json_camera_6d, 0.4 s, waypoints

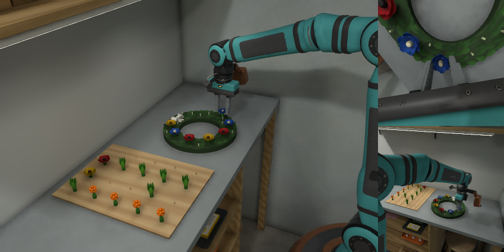R 130 -63 1340, 4 86 50, -84 -24 49, 32. Camera 692, -4 -86 -51
{"arm": {"position": [0.130, -0.063, 1.340], "rotation": [-0.544, 0.439, -0.715, -0.838, -0.243, 0.488], "gripper": 0.032}}

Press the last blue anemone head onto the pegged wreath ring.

{"arm": {"position": [0.131, -0.038, 1.354], "rotation": [-0.544, 0.445, -0.712, -0.838, -0.247, 0.486], "gripper": 0.020}}
